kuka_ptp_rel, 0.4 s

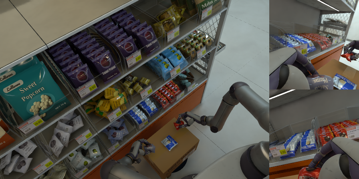R joints 32 98 92 -54 -62 31, 494 -141 50, 19 79 -58, 98 -14 13, 21, tips 16 32 137, 24 70 138, 5 70 138, -11 30 86. L joints 34 94 85 -93 -44 43, 466 130 55, -21 -70 -69, -90 41 -13, 26, tips 16 -30 137, 24 -72 138, 6 -72 138, -11 -30 85. Camera 26 344 1327, 56 -24 -79, -51 -85 -10

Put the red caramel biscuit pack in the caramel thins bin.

R: PTP_REL {A1 -2.46, A2 -4.15, A3 1.39, A4 7.44, A5 -1.06, A6 3.50}
R: GRIP(19.7)
L: PTP_REL {A1 -0.09, A2 -4.95, A3 8.78, A4 21.00, A5 -5.00, A6 -8.38}
L: GRIP(23.4)
L: SET_ring({ring_x 0.1, ring_y -0.2, ring_z 1.6})
